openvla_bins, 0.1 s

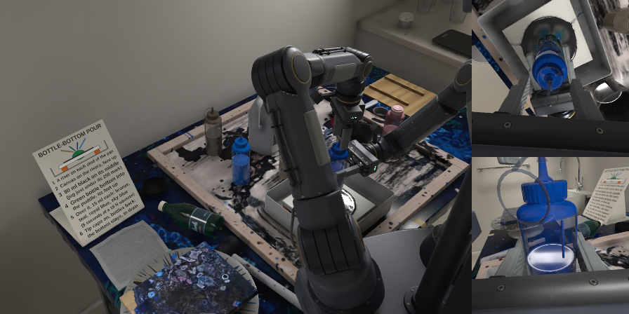R 272 30 1336, -89 29 -34, -45 -57 69, 57. L 283 -51 1277, 0 77 64, -14 -64 76, 52. Base. Camera 1854, 0 -76 -64

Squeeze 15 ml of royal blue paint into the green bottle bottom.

128 128 128 128 128 128 119 128 128 128 129 128 128 27 128 128 128
